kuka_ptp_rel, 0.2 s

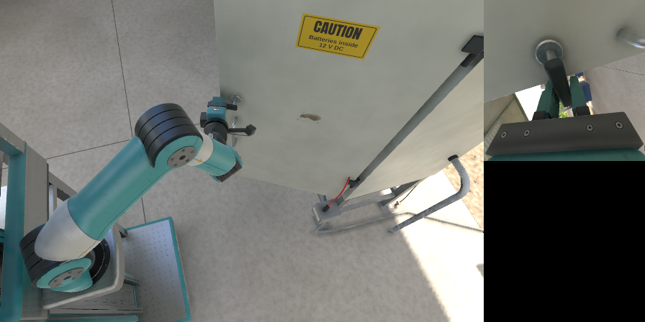R joints -17 51 112 -62 -27 28, 655 256 1096, 29 92 -27, -8 -25 -96, 20. Torso joints 803. Camera 549 -307 1843, 14 43 -89, 96 -28 2

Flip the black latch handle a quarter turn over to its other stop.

PTP_REL {A1 0.47, A2 0.40, A3 -0.50, A4 -1.50, A5 0.60, A6 2.11}
GRIP(0.0)
